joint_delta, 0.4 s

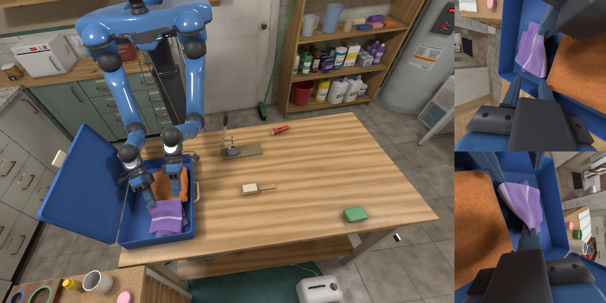R joints -13 32 88 6 -75 -77, 734 -44 79, 67 25 -70, 73 -9 67, 4. L joints -14 38 90 -2 -92 -77, 719 66 115, 58 -11 -81, -81 -4 -58, 38. Torso joints 587. Base. Camera 1179 274 837, -66 2 -75, 13 99 -8

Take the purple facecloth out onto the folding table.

R508510500518489499497 L500505504498496498500
